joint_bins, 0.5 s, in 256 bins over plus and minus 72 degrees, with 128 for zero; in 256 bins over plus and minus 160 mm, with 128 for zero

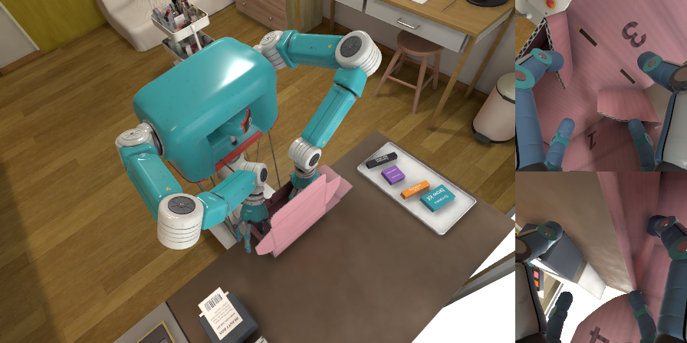R joints 101 32 -105 124 70 -99 82, 390 -179 841, 43 -51 -74, 82 56 10, 90, tips 0 -52 123, 58 0 124, 0 51 123, -52 0 123. L joints 111 33 -107 108 103 -56 -4, 385 52 838, 1 -1 -100, 4 100 -1, 86, tips 0 50 123, 51 0 123, 0 -49 123, -50 0 123. Torso joints 364. Base. Camera 741 -309 1739, -49 28 -82, 66 74 -14

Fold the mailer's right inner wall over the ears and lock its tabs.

133 128 124 133 128 131 139 185 128 128 128 126 128 128 128 130 128 128 128 128 129 128 129 128 129 127 128 174 128 128 128 128 128 128 128 128 128 128 128 128 125 128 128 128
